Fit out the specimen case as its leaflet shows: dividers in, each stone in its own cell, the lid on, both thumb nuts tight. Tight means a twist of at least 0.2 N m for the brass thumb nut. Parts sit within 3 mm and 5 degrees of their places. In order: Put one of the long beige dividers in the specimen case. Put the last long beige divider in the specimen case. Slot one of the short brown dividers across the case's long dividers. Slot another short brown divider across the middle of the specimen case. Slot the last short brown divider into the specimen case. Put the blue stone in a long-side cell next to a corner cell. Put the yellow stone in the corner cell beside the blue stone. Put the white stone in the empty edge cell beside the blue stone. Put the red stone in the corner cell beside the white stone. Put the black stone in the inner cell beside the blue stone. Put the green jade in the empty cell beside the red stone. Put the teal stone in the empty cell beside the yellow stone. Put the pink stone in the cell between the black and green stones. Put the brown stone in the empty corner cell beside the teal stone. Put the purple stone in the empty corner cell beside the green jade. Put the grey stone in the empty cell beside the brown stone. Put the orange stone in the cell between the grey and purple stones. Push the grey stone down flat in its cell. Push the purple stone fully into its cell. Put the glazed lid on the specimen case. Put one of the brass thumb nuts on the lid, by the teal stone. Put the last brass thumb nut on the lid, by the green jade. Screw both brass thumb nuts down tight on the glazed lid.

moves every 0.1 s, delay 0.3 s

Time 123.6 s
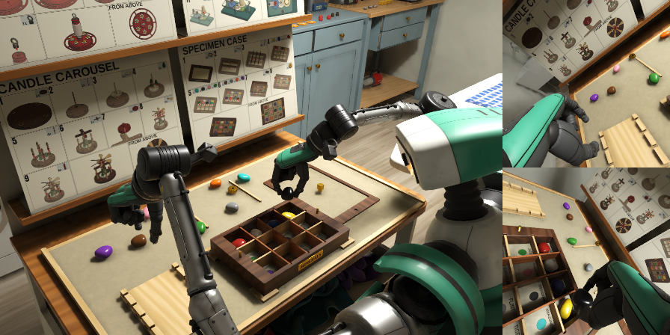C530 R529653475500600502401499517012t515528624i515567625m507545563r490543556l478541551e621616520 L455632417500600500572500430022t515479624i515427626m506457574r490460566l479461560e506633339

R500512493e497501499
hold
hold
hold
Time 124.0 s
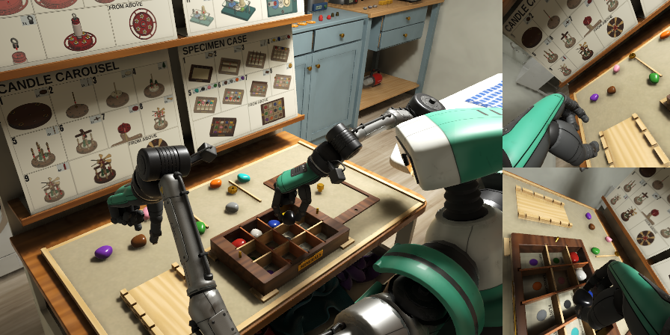C530 R528659463501600502400501509012t515529624i515567625m507545563r490543556l478541551e616617518 L455633417500600500572500430022t515479624i515427626m506457574r490460566l479461560e506633339

R502505501
R503511502500499500500
R502515502
R501514501
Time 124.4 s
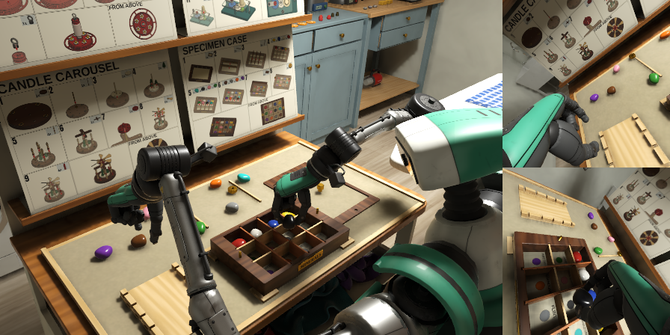C530 R528660462501600501400501508012t515529624i515567625m507545563r490543556l478541551e616617518 L455632417500600500572500430022t515479624i515427626m506457574r490460566l479461560e506633339

R501512500
R500508500
R500504500
hold
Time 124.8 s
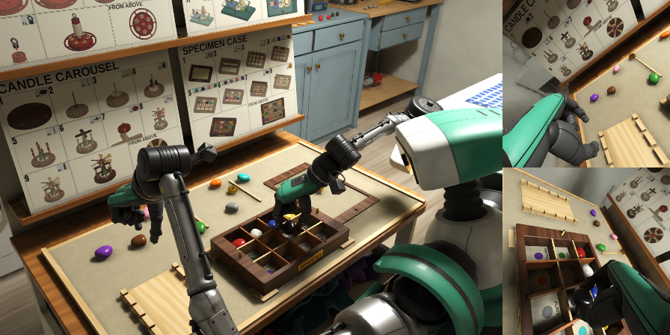C530 R529665463501600501400501508012t515529624i515567625m507545563r490543556l478541551e616619519 L455633417500600500572500430022t515479624i515427626m506457574r490460566l479461560e506633339

hold
Rt501508498i501492498
Rt500503499i500497499
R500498500t500499500i500501500
Rt500499500i500501500
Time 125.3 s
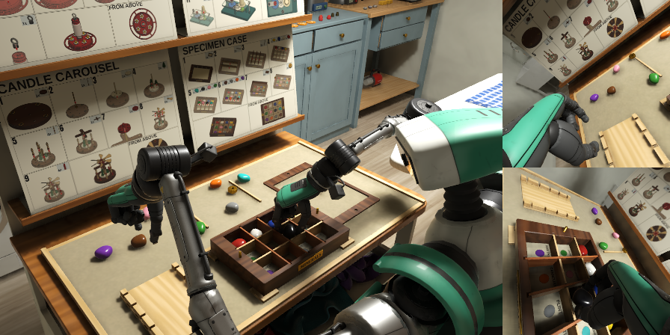C530 R529667463501600501400501508012t515529624i515567625m507545563r490543556l478541551e616620519 L455632417500600500572500430022t515479624i515427626m506457574r490460566l479461560e506633339

R500497500t500498500i500502500
R501494500t500498500i500502500
R501486500t500495500i500503500m500499504r500499504l500500502
R498477500m500498507l500499503
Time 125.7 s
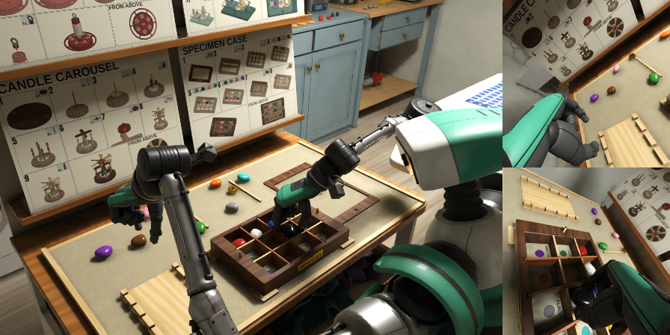C530 R529667463501600501400501508014t515527624i515568625m507545563r490543556l478541551e616620519 L455632417500600500572500430022t515479624i515427626m506457574r490460566l479461560e506633339

R484471502500497501500m499499509r500498507l501498506
R468471504500495502500e486491489
R454480507500494503500m500501504r500500504l500500503
R446490508500493503500r500500502l500500502
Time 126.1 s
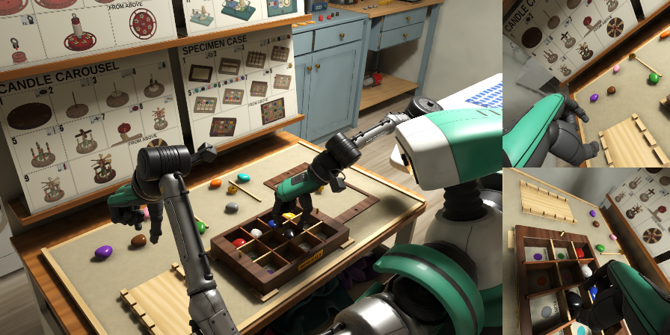C530 R528660463501600501400501507019t515523624i515571625m507543568r490542559l478541553e615618518 L455632417500600500572500430022t515479624i515427626m506457574r490460566l479461560e506633339

R443499509499493503500m500501502r500500502l500500502
R442500509500494503500l501499502
R443501509500494503500r500500502
R443502508500493503500e467510467
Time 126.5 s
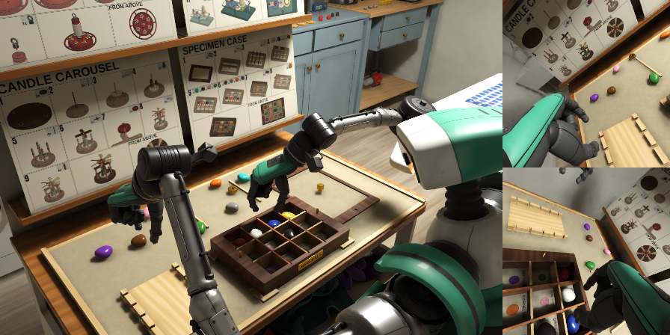C530 R509653466498600501400498498020t515522624i515572625m507543573r490541564l478540558e604619511 L455633417500600500572500430022t515479624i515427626m506457574r490460566l479461560e506632339

R447510508500494504500
R454518508500495504500
R470523505500496503500
R486522503501497502500
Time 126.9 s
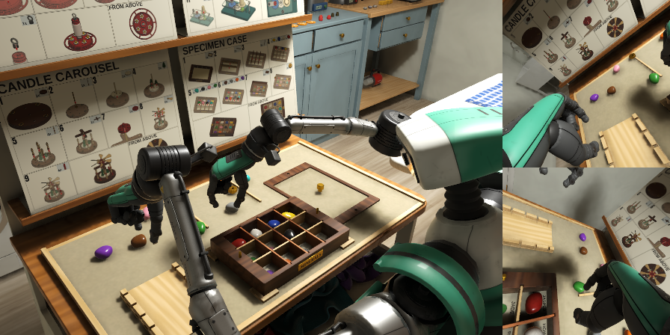C530 R485654471495600500401495488020t515522624i515572625m506544574r490541566l479539560e589624498 L455633417500600500572500430022t515479624i515427626m506457574r490460566l479461560e506633339

R496514501501498502500
hold
hold
hold
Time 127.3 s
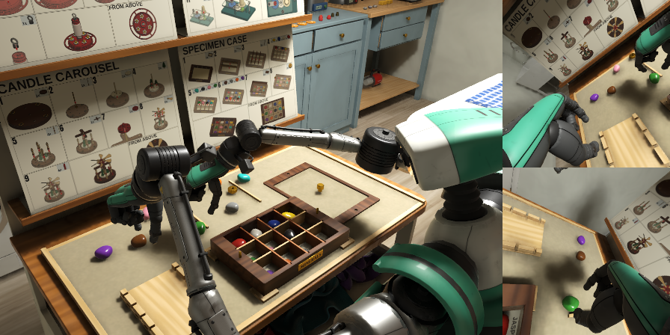C530 R475662473493600500402493482020t515522624i515572625m506544574r490541566l479539560e584630492 L455633417500600500572500430022t515479624i515427626m506457574r490460566l479461560e506633339

hold
R500502500t500497500i500503500
R499505499t500496500i500504500
R499511499
R500515499
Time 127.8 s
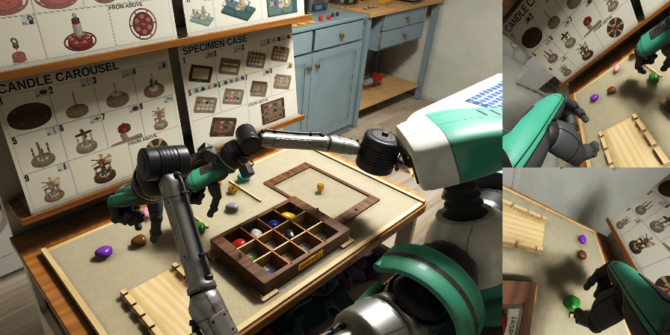C530 R474663473492600500402492482021t515522624i515572625m506544574r490541566l479539560e584630493 L455632417500600500572500430022t515479624i515427626m506457574r490460566l479461560e506633339

R500517500
R500515500
R500511499
R501506499
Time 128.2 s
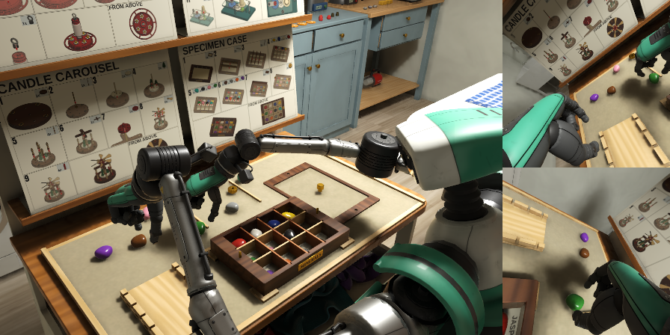C530 R474668472492600500402492482026t515518624i515576625m506544574r490541566l479539560e584633493 L455633417500600500572500430022t515479624i515427626m506457574r490460566l479461560e506633339

hold
hold
hold
R500500500t500506500i500496500
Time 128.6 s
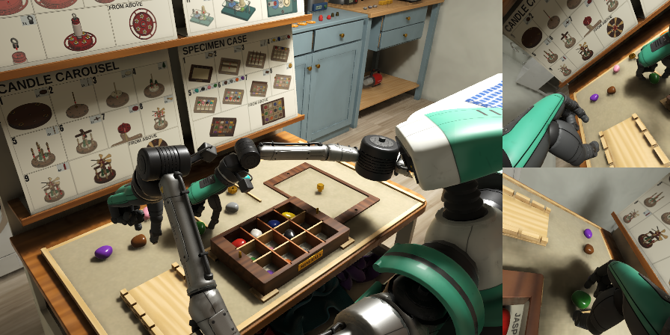C530 R474672472492600500402492482026t515518624i515576625m506544574r490541566l479539560e584634494 L455632417500600500572500430022t515479624i515427626m506457574r490460566l479461560e506633339

R500501500
Ri500496500
Rt500504500i500496500
Rt500503500i500496500
Rt500503500i500496500
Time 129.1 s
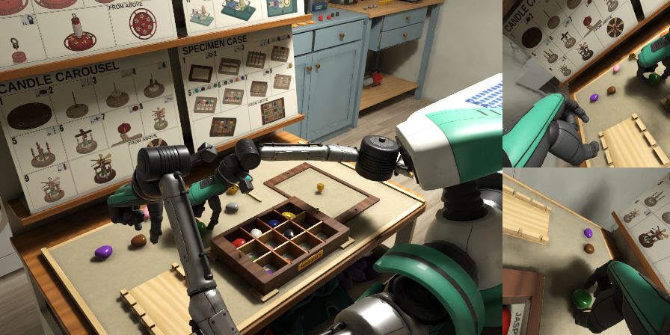C530 R474673472492600500402492482020t515523624i515573625m506544574r490541566l479539560e584635494 L455632417500600500572500430022t515479624i515427626m506457574r490460566l479461560e506633339

Rt500504500i500496500
Rt500504500i500496500
R500498500t500501500i500496500
R500496500t500502499i500498499
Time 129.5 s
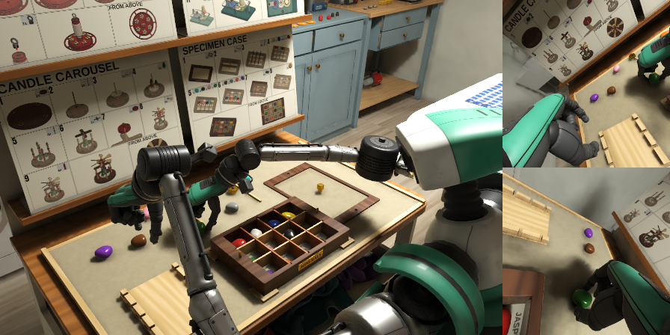C530 R474673472492600500402492482015t515526624i515569625m506544574r490541566l479539560e584635494 L455632417500600500572500430022t515479624i515427626m506457574r490460566l479461560e506633339

R500488500t500507498i501494498m500500498r500500498l500501498
R501478500500501500500t501511497i501491497m500500497r500500497l501500497e500487497
R503466498500502499500l501500497e501479495
R508458494500503499500m500500497r500500497l501500497
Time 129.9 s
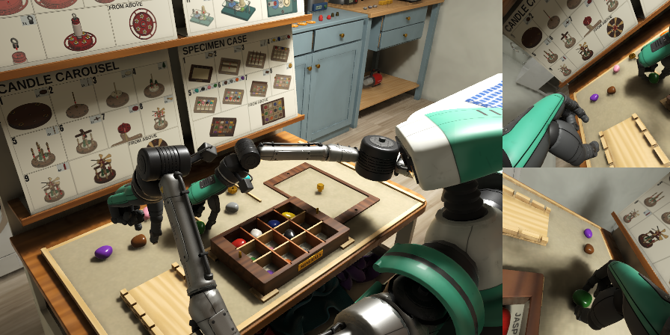C530 R474672472492600500402492482013t515527624i515567625m506544574r490541566l479539560e584634494 L455633417500600500572500430022t515479624i515427626m506457574r490460566l479461560e506633339

R519463484500505498500i501492498m500500497r500500497
R530472476500507498500m500500497l500500498
R538485470500508497500t501510498i501491498m500500497r500500497l500500498
R541494468500507497500m500500497l500500498e517481515
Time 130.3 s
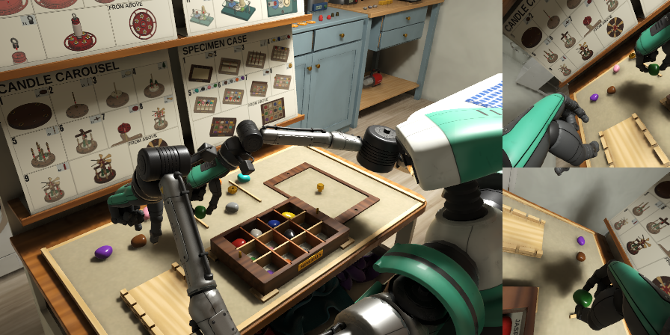C530 R477656469493600500401493487012t515528624i516566625m506544570r490541562l479539555e585625493 L455633417500600500572500430022t515479624i515427626m506457574r490460566l479461560e506633339

R542499467500507497500m500500497r500501497l500501498e515481511
R541501467500507497500i501490498m500500497r500501497l500501498e511483506
R539508469500507497500e508489504
R534513473500507497500m500501498r500501498l500501499e505492501
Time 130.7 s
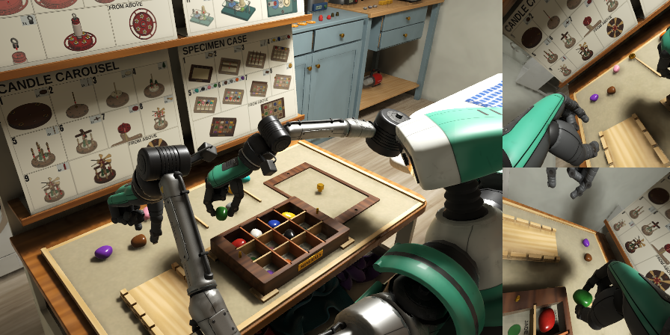C530 R493652456496600501400496497011t515528624i515566625m506544566r490541559l479540553e592617500 L455632417500600500572500430022t515479624i515427626m506457574r490460566l479461560e506632339

R523516482500505497500e501497500
R512517490500503497500e499501499
R504511496
L500500500
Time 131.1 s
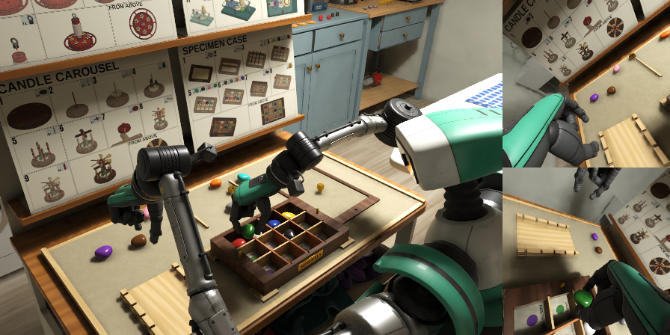C530 R506657445499600502400499507012t515528624i515566625m506545563r490542556l478541551e595614501 L455633417500600500572500430022t515479624i515427626m506457574r490460566l479461560e506633339

hold
hold
R501506500
R501512500
R501515500
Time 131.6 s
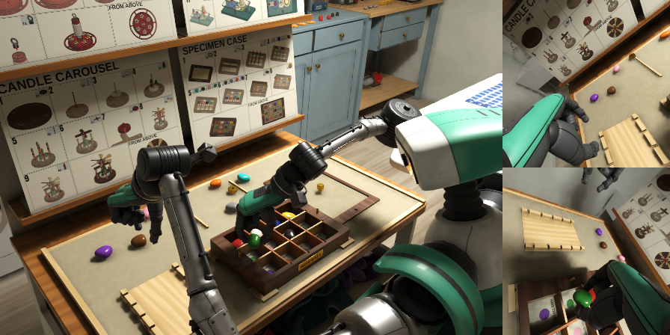C530 R507660444501600501400501508012t515528624i515566625m506545563r490542556l478541551e595614500 L455632417500600500572500430022t515479624i515427626m506457574r490460566l479461560e506633339

R500514500
R500513500
R501510500
R501505500
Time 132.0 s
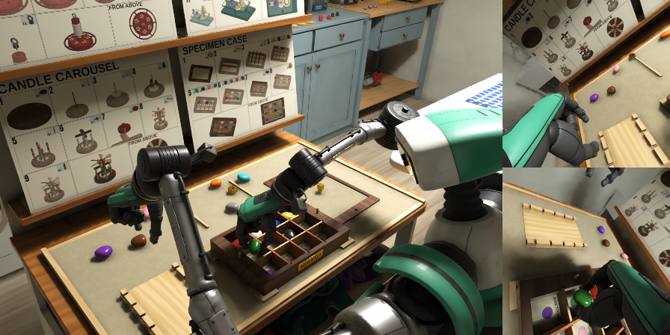C530 R508665445501600501400501508012t515528624i515566625m506545563r490542556l478541551e594616501 L455633417500600500572500430022t515479624i515427626m506457574r490460566l479461560e506633339

R500501500
hold
hold
hold
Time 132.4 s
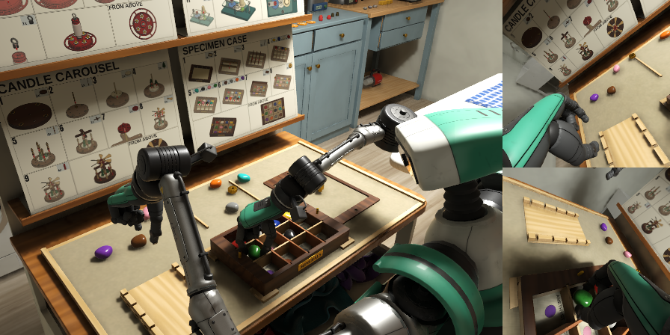C530 R508668445501600501400501508012t515528624i515566625m506545563r490542556l478541551e594618502 L455633417500600500572500430022t515479624i515427626m506457574r490460566l479461560e506633339

Rt500506498i501494498r500501500 Lt500503500i500497500
Rt500502500i500498500
R500498500t500499500i500501500r500499500
Rt500499500r500499500 L501500502
R501497500t500499500i500502500 L504501510500502500500
R501494500t500497500i500503500m500500501r500500501l500500501 L508504522500505500500
R501485500t500496500m500499505r500499502l500499504 L513506536501508500500
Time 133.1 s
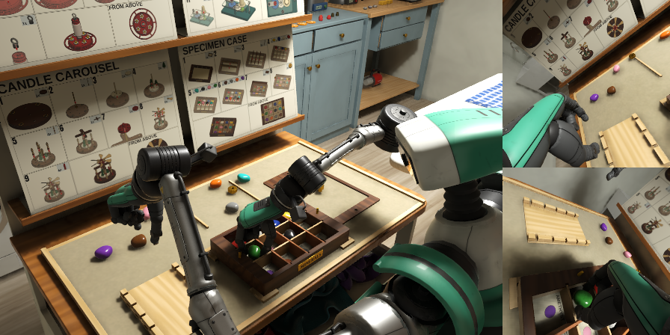C530 R508668445501600501400501508014t515527624i515567625m506545563r490542556l478541551e594618502 L455633417500600500572500430026t515482624i515425626m506457574r490460566l479461560e506633340

R501475501500502500500t500497500i500502500m500498507r500499506l500499503 L517508547501509500500
R503463505500505500500m500498508r500499504l501497503e506483497 L519508553501510501500
R507455513500508501500m500500506r500500503l501498503e513476500 L520509554501511501500
R515461527500509501500m500500502r500500502l501499503 L520508554502511500500
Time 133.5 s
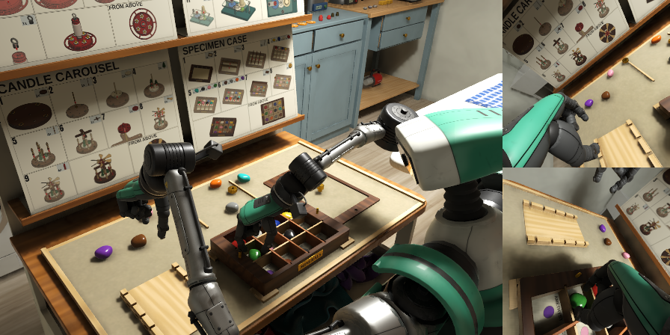C530 R508663445501600501400501508018t515524624i515570625m506544566r490541558l478540554e594616501 L459635427500600501566501425026t515482624i515425626m506457574r490460566l479461560e502633346

R523476541500510500500m500500502 L520511555502511500500e490499531
R527485550499510499500m500500502r500500502l500500502 L519510556502511500500
R528488552500510500500r500500502 L519509555501511500500
R528490551500511500500l500500501e538501526 L520509554501511500500
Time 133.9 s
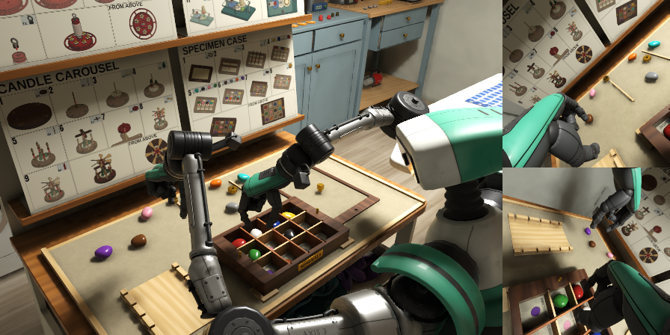C530 R512648452500600501402500519019t515523624i515571625m506543572r491540563l479538557e603609505 L468638449500600502554502416026t515482624i515425626m506457574r490460566l479461560e498632359

R528491551500511500500r500500502l500501501e539500522 L520508554502511501500
R529492551500510499500e539502520 L519508553502511501500
R529492552500510499500e539505518 L519510554502511501500
R528490551500510500500e536505514 L519509554502511500500
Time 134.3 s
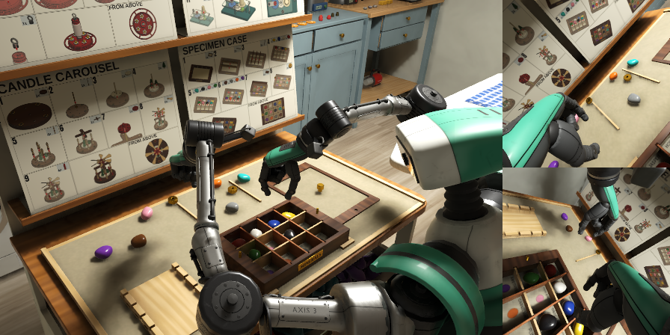C530 R524643473499600500406499534019t515523624i515571625m506543574r491540565l479538559e619609515 L476643473501600503539503408026t515482624i515425626m506457574r490460566l479461560e496631375

R528491551500511499500e535507512 L519510554502511500500
R527490551500510500500e534506509 L519508554502511500500
R528491552501510500500e534506507 L519510554502511501500
R529491551501510500500 L519509554502511501500
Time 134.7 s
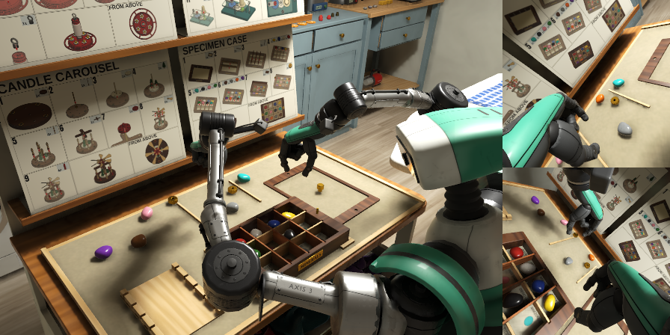C530 R537640494500600500412500547019t515523624i515571625m506543574r491540566l479539559e635611522 L485647495501600505524505403026t515482624i515425626m506457574r490460566l479461560e498632394

R529491550500511500500 L519511553502510501500
R527491549500510500500 L517519548502510500500
R524491546500509499500 L514526541502510500500
R519494536500507499500e518504500 L508527526502508501500
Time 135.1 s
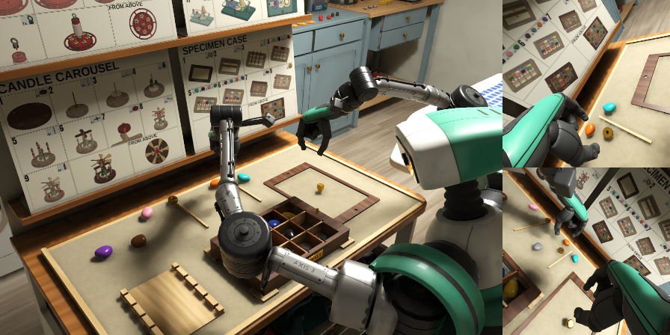C530 R547637512499600500419499558019t515523624i515571625m506543574r491540566l479539559e646614524 L492650514502600506510506401026t515482624i515425626m506457574r490460566l479461560e504632409

R514495524500505500500e513501499 L503522512501505501500
R508497512501503500500 L499513502
hold
hold
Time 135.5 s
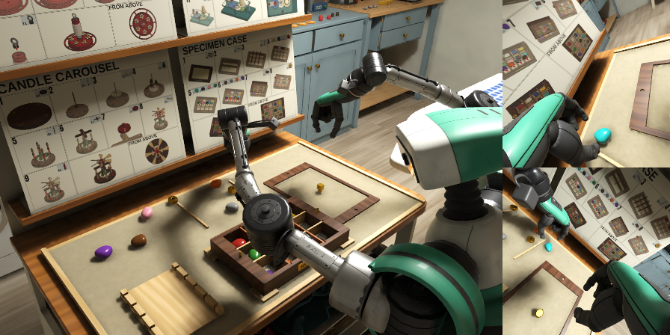C530 R558633530500600499427500568019t515523624i515571625m506543574r491540566l479539559e655617524 L499660531503600508496508400026t515482624i515424626m506457574r490460566l479461560e514634425

hold
L500500500
hold
L500500500
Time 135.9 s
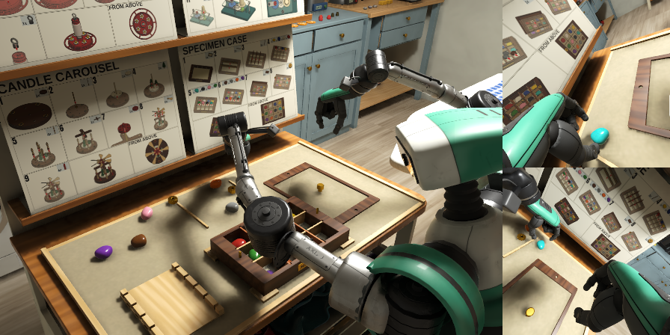C530 R560633533500600500428500570019t515523624i515571625m506543574r491540566l479539559e657617524 L499663532503600508495508400026t515482624i515425626m506457574r490460566l479461560e515636425

R499499499
hold
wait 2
L501505500501501500500
L501510500
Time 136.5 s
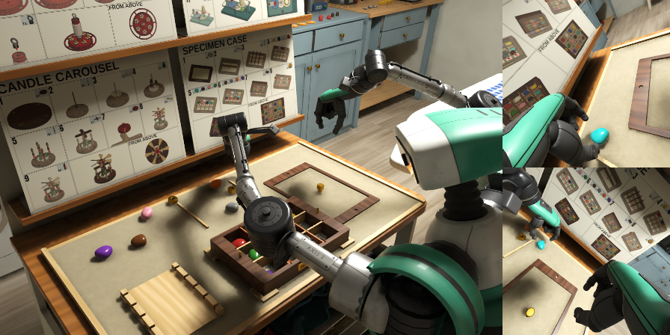C530 R560633533500600500428500570019t515523624i515571625m506543574r491540566l479539559e656617524 L499664532503600508495508400026t515482624i515425626m506457574r490460566l479461560e515636425

L501516499
L500518499e496507496
L500516499e497505497
L500510500
L501505500
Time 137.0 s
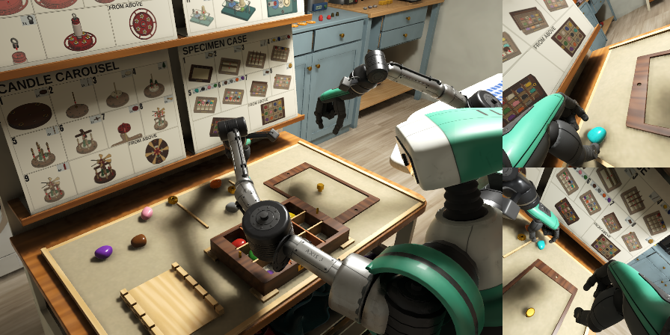C530 R559633533500600500428500570019t515523624i515571625m506543574r491540566l479539559e656617524 L499668532503600509494509401026t515482624i515425626m506457574r490460566l479461560e513639424

hold
hold
hold
hold
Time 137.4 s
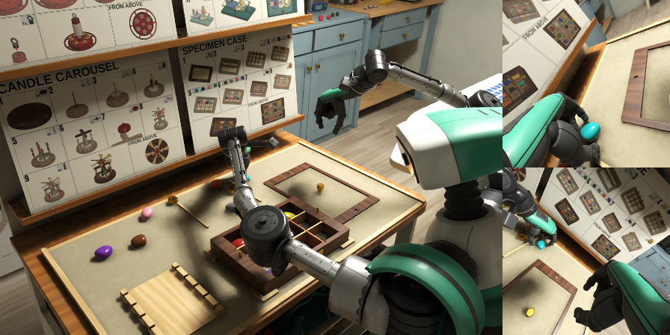C530 R560633533500600500428500570019t515523624i515571625m506543574r491540566l479539559e656617524 L499673532503600509494509401026t515482624i515425626m506457574r490460566l479461560e513640423

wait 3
Lt500494500i500505500
hold
Li500505500
Lt500496500i500506500
Lt500496500i500506500
Lt500496500i500506500
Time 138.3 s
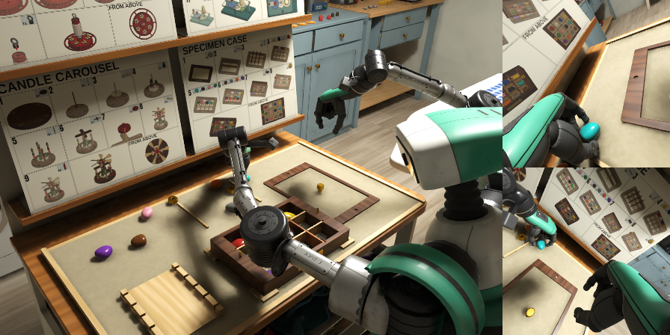C530 R560633533500600500428500570019t515523624i515571625m506543574r491540566l479539559e656617524 L499673532503600509494509401019t515476624i515429626m506457574r490460566l479461560e513640423

Lt500496500i500506500
Lt500498499i500504499
Lt501494498i501507497m500500499r500499498l500500499
L500497499t501489497i502511496m500500497r500500497l500500497
L500487499t501488497l501500497
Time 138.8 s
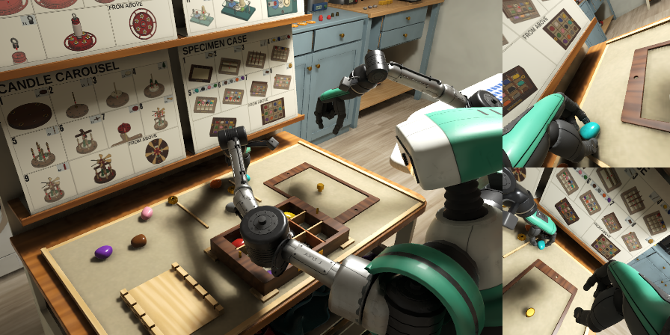C530 R560633533500600500428500570019t515523624i515571625m506543574r491540566l479539559e656617524 L499672532503600509494509401014t515474625i515434626m506457574r490460566l479461560e513640423

L501476499t501488497i501510498m500500497r500500497
L504463495499500501500m500500497r500500497l501499498
R501500499 L509457488m500500497l500500498
L517461476498500500500m500500497r500500497l500500498
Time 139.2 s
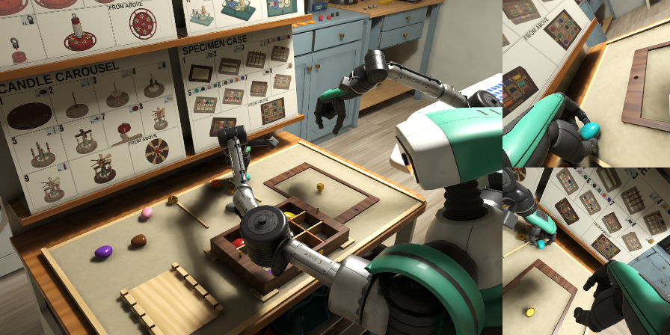C530 R559633533500600500428500570019t515523624i515571625m506543574r491540566l479539559e656617524 L499669532503600509494509401013t515474624i516436625m506457571r491460563l479461557e513638424

L524474464m500500497l500500498e478493466
L529488456498500500500m500500497r499500497l500499498e475499458
L531496453498500500500e478502458
L532501453497500499500m500500497r500499498l500499498e482504461
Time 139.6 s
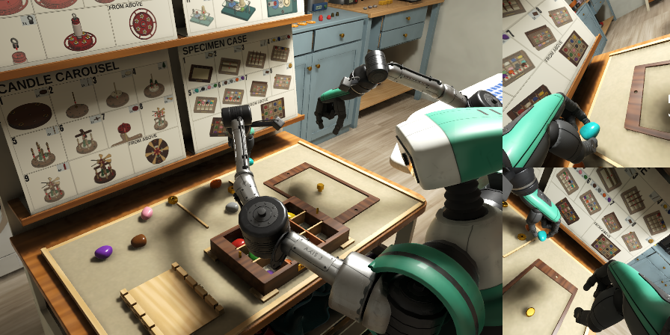C530 R560633533500600500428500570019t515523624i515571625m506543574r491540566l479539559e657617524 L503655527502600508494508400012t515473624i515435625m506457568r491460561l479460555e511633420

L532501454497500499500e486502463
L532502454e489502465
L532500454497500500500m500498499r499499499l500499499e492501467
L533501453e494500469
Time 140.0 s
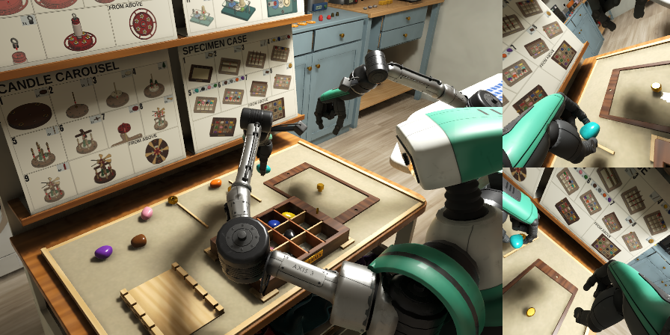C530 R560633533500600500428500570019t515523624i515571625m506543574r491540566l479539559e657617524 L515652508502600506494506400012t515473624i515435625m506457565r490460558l479459553e501634403

L532502454497501499500e496500470
L530506456497501499500r500498499e497501471
R500499500 L527510461
L520515472498500499500
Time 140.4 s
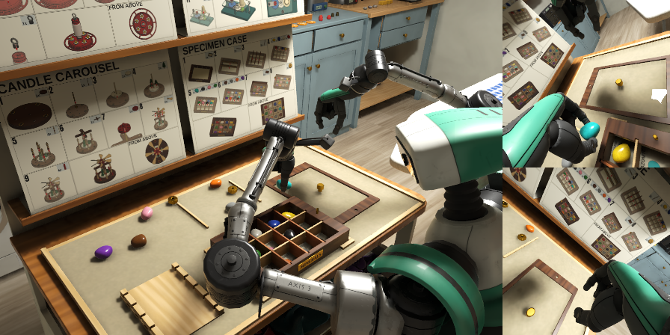C530 R560633533500600500428500570019t515523624i515571625m506543574r491540566l479539559e657617524 L529652486501600503495503400013t515473624i515435625m506455563r490459557l478458551e496634386

L510516485498500499500
L504511495
hold
L501500500
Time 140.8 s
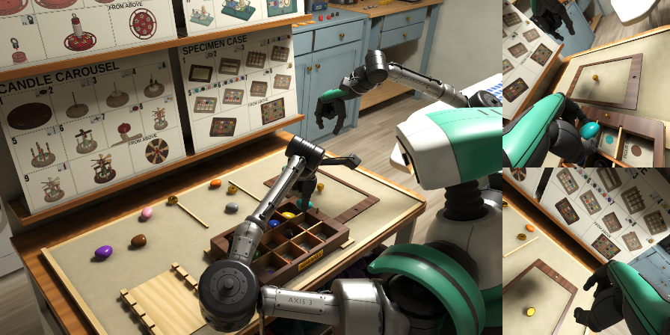C530 R560633533500600500428500570019t515523624i515571625m506543574r491540566l479539559e657617524 L538657472502600501494501400013t515473624i515435625m506455563r490457556l478458551e496636378

hold
hold
hold
L500500500
hold
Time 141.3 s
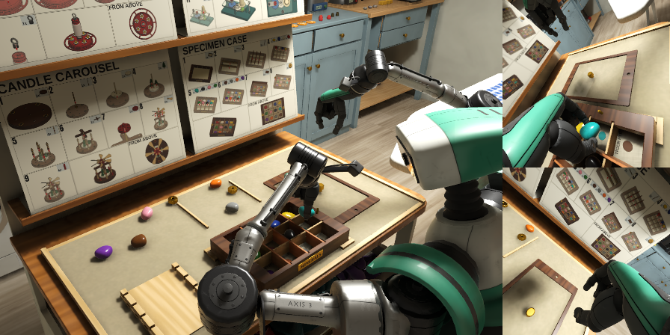C530 R560633533500600500428500570019t515523624i515571625m506543574r491540566l479539559e657617524 L539659471502600500494500400013t515473624i515435625m506455563r490457556l478458551e496636377

L500500500
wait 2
L501506500
L502512501
L501515500
L501515500
L500513500
